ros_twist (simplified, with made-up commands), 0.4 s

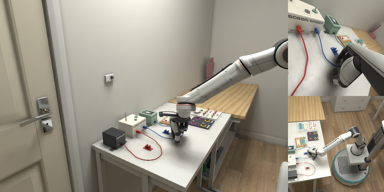R 667 41 -1, 0 0 -100, 64 -77 0, 13, tips 24 42 155, 25 91 156, 9 62 105, -14 57 94, -31 55 84. Base. Camera 209 851 528, 62 -74 -28, -77 -64 -2

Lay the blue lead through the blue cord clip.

twist: {linear: {x: 0.001, y: -0.002, z: -0.008}, angular: {x: 0.00, y: 0.00, z: 0.00}}
gripper: {position: 0.013}
thumb: {thumb_x: 0.000, thumb_y: 0.000, thumb_z: 0.000}
index: {index_x: 0.000, index_y: 0.000, index_z: 0.000}
middle: {middle_x: 0.000, middle_y: 0.000, middle_z: 0.000}
ring: {ring_x: 0.000, ring_y: 0.000, ring_z: 0.000}
little: {little_x: 0.000, little_y: 0.000, little_z: 0.000}
cmd_vel: {linear: {x: 0.000, y: 0.000}, angular: {z: 0.000}}
